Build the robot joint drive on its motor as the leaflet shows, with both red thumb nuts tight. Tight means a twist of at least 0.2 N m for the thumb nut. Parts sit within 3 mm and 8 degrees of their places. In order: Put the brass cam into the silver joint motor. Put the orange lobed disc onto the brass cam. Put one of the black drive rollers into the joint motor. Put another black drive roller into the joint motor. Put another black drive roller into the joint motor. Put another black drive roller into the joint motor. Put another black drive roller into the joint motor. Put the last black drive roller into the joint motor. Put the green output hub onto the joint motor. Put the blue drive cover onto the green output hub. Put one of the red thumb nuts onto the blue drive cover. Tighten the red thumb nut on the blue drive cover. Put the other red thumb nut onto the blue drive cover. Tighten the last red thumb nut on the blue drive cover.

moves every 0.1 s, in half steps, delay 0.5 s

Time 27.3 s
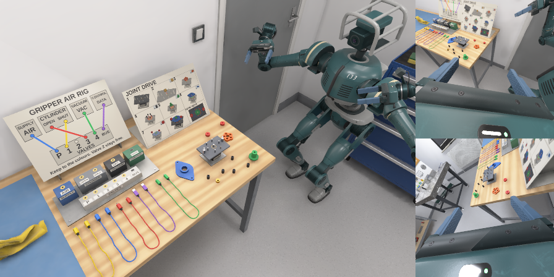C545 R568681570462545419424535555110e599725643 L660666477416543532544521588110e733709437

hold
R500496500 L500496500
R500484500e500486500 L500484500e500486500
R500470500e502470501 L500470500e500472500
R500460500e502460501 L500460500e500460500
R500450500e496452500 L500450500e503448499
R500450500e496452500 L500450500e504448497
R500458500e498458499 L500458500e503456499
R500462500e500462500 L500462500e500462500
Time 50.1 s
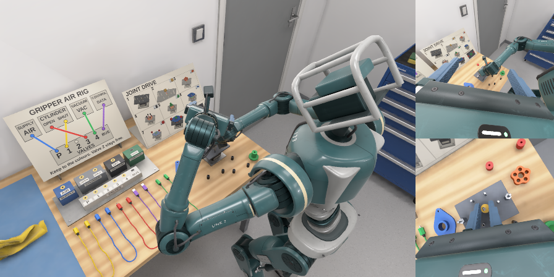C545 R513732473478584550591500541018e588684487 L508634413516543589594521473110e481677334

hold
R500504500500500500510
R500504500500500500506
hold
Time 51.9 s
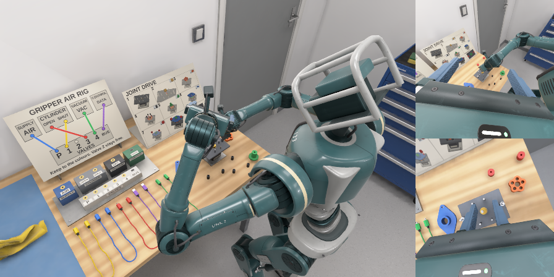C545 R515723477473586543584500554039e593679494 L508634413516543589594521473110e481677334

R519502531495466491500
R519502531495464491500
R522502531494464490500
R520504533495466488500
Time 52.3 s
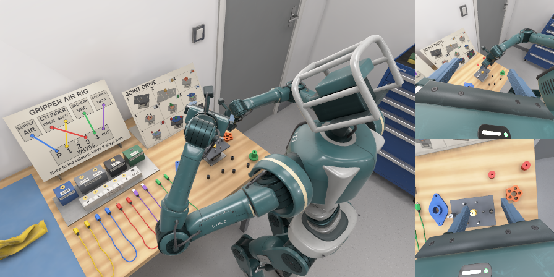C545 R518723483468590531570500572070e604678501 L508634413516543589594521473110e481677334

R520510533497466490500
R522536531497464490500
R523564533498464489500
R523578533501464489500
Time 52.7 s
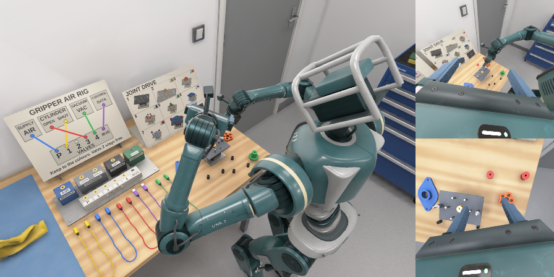C545 R523723490468593516545500590073e612676505 L508634413516543589594521473110e481677334

R522576531499468490500
R517566523499476493500
R509552513502486496500
R504528505502494499500
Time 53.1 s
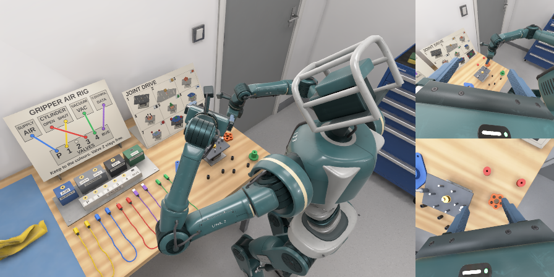C545 R528727497473596505519500598073e617677507 L508634413516543589594521473110e481677334

hold
R500500500
hold
R499502498
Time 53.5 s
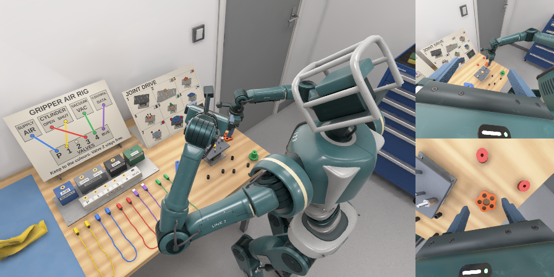C545 R532742503480598499497500600073e618682506 L508634413516543589594521473110e481677334

R495512497500498500500
R489524496500496500500
R492528497
R497524500
R500514500
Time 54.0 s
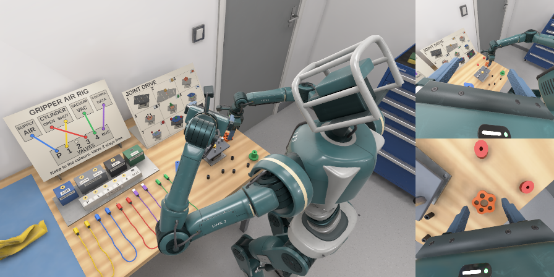C545 R533747504481598499493500600073e618684506 L508634413516543589594521473110e481677334

hold
R500500500
R500500500500500500460
R500500500500500500460
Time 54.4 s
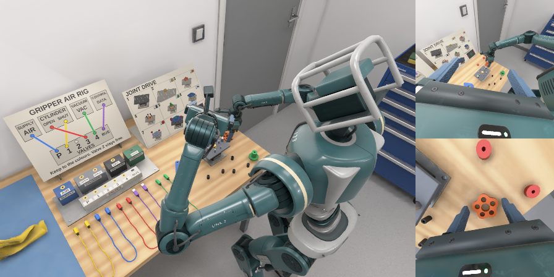C545 R531751504481598498491500600073e616686504 L508634413516543589594521473110e481677334

R500500500500500500460
R500500500500500500460
R500500500500500500490
R500500500500500500490
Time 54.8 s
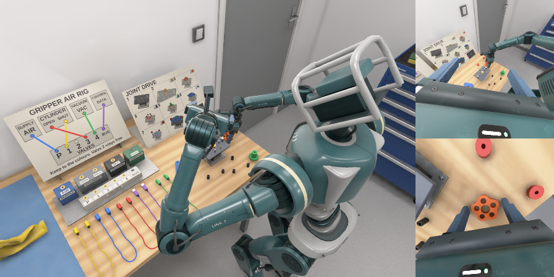C545 R531753504481598498491500600073e616687504 L508634413516543589594521473110e481677334

R500500500500500500490
hold
hold
hold
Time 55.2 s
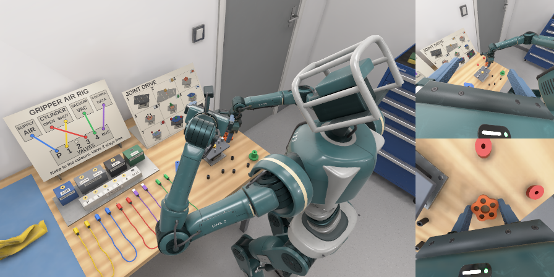C545 R531753504481598498491500600058e616687504 L508634413516543589594521473110e481677334

hold
R497480497500498500500
R496456493500496500500
R490434482500490500500
R484420472500484500500
R479412466499482498500
R477414464499480498500
R476432457500476500500
R471452448500472500500
R468476441500470500500
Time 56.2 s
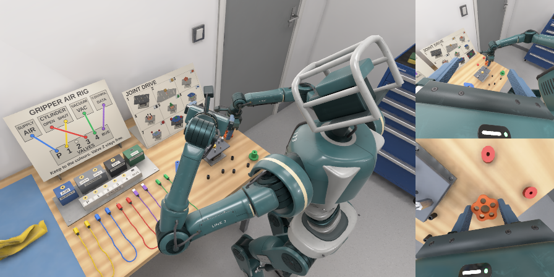C545 R531746502481598498489500599058e616683505 L508634413516543589594521473110e481677334

R465494441500468500500
R466504439500466500500
R466508439500468500500
R470520447500472500500
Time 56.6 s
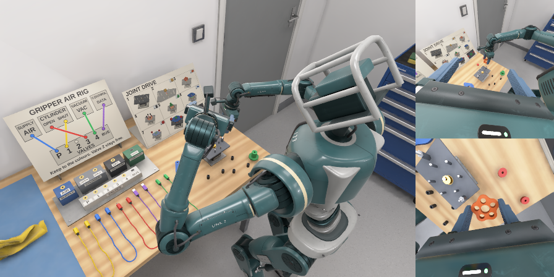C545 R525726493481598494472500596058e610675505 L508634413516543589594521473110e481677334

R476530457500476500500
R488526476
R496518493
R500510500
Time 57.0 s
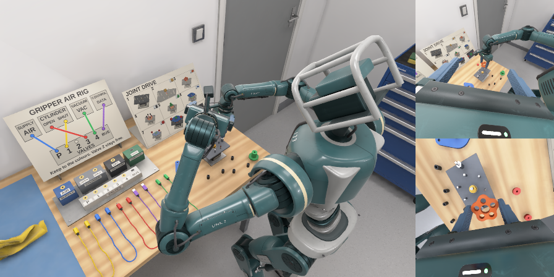C545 R518724480484598490449500586058e600674500 L508634413516543589594521473110e481677334

R500504500500500500500
hold
hold
R502510499500498500500
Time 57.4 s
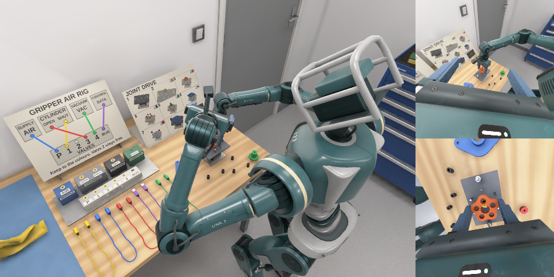C545 R513728471486598488435500576058e594676495 L508634413516543589594521473110e481677334

R500520497
R499522498
R500518500
hold
